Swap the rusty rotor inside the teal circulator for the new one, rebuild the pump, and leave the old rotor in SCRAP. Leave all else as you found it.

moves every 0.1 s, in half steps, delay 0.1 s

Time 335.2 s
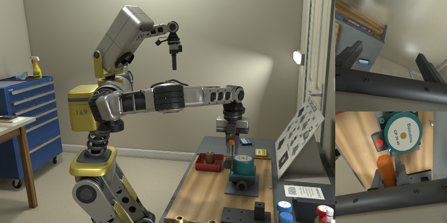C514 R553613528500600500590500457017e497549483 L508554695500600500502500600110e438514695

R502502499500612500500
R500502500498612501500e500486504
R500502500498610501500
R500502500500610500500
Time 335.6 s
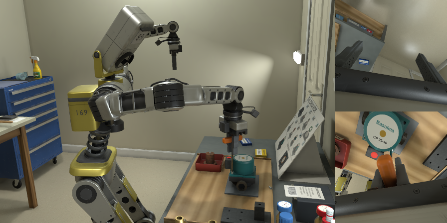C514 R553613528500600501539501408017e497547484 L508554695500600500502500600110e438514695

R499502498500612500500
R500502500500612500500e497486504
R500502500498612501500
R500502500498612501500
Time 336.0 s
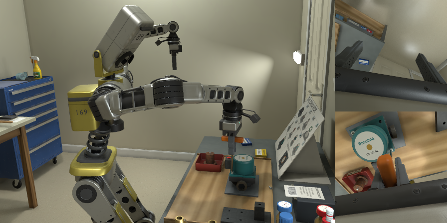C514 R553613528500600501451501413017e497545484 L508554695500600500502500600110e438514695

R500502500498612501500
R500502500500610500500
R500502500500610500500
R500502500500612500500e500482509
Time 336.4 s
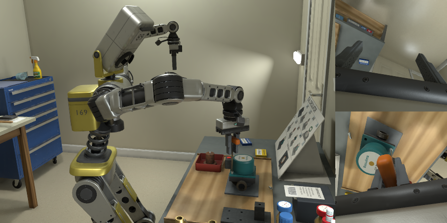C514 R553613528500600500403500476017e497543485 L508554695500600500502500600110e438514695

R500502500498612501500
R500502500498604501500
R500502500500566500500
R500502500500526500500
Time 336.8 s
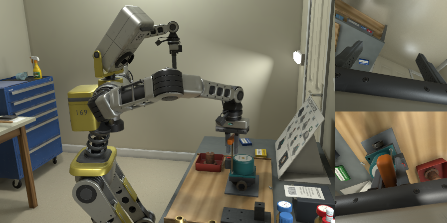C514 R553613528500600500415500553017e497539487 L508554695500600500502500600110e438514695

hold
hold
R500494500500482500500
R500488500500462500500
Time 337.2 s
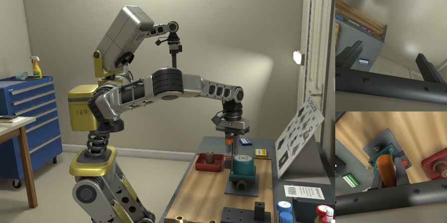C514 R553613528500600500422500563017e497539487 L508554695500600500502500600110e438514695

R500488500500434500500
R500496500500408500500
R499500498500396500500
R502500499500396500500
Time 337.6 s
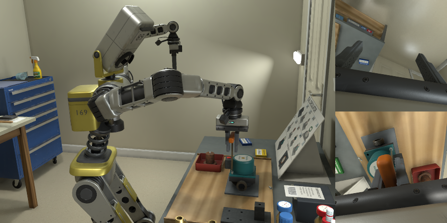C514 R553611528500600500402500522017e497540486 L508554695500600500502500600110e438514695

R500500500500396500500e501508497
R500498500500394500500
R500498500500394500500
R500500500500394500500
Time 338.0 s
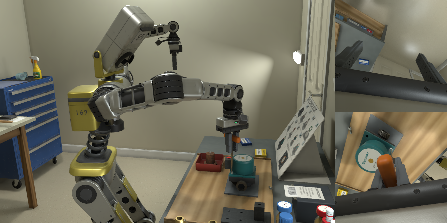C514 R553611528500600500415500448017e497543485 L508554695500600500502500600110e438514695

R499500498500396500500
R502500499500396500500e501508497
R500500500500394500500
R500500500500394500500
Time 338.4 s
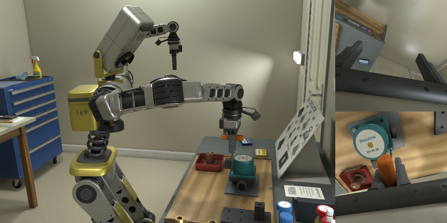C514 R553611528500600500475500403017e497545484 L508554695500600500502500600110e438514695

R500500500500394500500
R500500500500396500500e503504501
R500500500500396500500
R501498502500394500500
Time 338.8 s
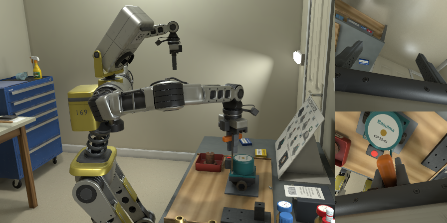C514 R553611528500600500550500413017e497547483 L508554695500600500502500600110e438514695

R502500499500394500500
R502500499500394500500
R500500500501394502500e500502500
R501500502500394500500
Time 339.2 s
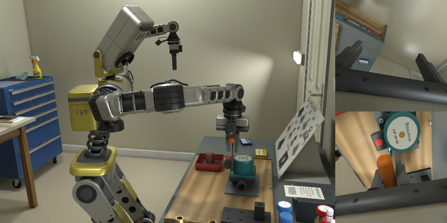C514 R553611528500600500596500473017e497549483 L508554695500600500502500600110e438514695

R501500502500396500500
R500500500500396500500
R499500498500394500500
R498500501500394500500
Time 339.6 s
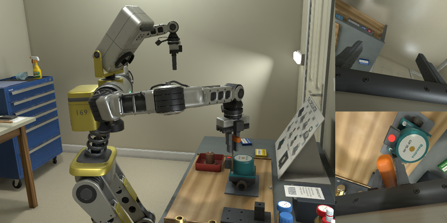C514 R554611528500600500588500548017e498550483 L508554695500600500502500600110e438514695

R498500501500394500500e504502503
R500500500500400500500
R501506502500422500500
R500514500500448500500
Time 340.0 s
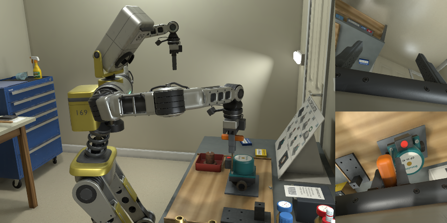C514 R553611528500600500530500595017e497551482 L508554695500600500502500600110e438514695

R500512500500474500500
R500504500500492500500
hold
hold
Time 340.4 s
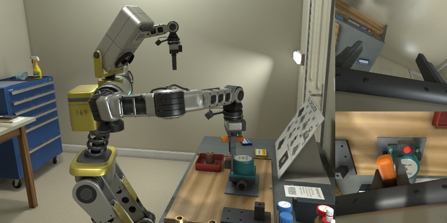C514 R553613528500600500506500600017e498553482 L508554695500600500502500600110e438514695

R500502500500546500500
R500502500500592500500
R502502499500610500500e502492504
R502502499500610500500
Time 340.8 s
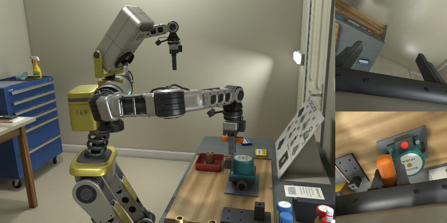C514 R553613528500600500547500589017e498552482 L508554695500600500502500600110e438514695

R502502499500612500500
R500502500500612500500
R499502498499612498500e498488501
R499502498499612498500
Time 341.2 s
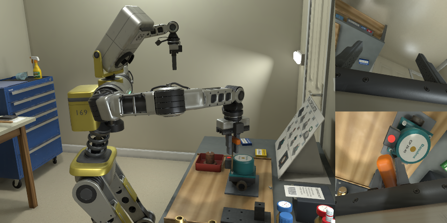C514 R553613528500600500593500536017e498551483 L508554695500600500502500600110e438514695

R501502497500612500500
R502502499500612500500
R500502500500612500500
R500502500499612498500e499488503
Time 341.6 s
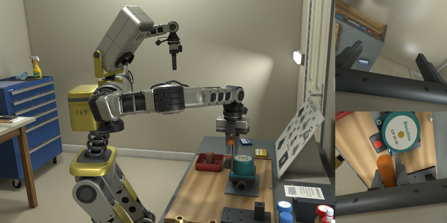C514 R553613528500600500585500448017e498549483 L508554695500600500502500600110e438514695

R500502500500612500500
R500502500500610500500
R500502500498610501500
R500502500498612501500
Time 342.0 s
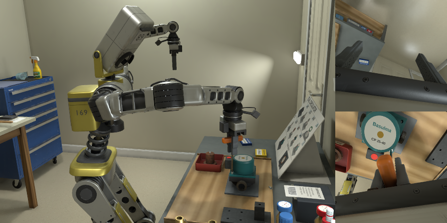C514 R553613528500600501530501405017e497548483 L508554695500600500502500600110e438514695

R500502500500612500500e500486504
R500502500500612500500
R500502500498612501500
R500502500498612501500
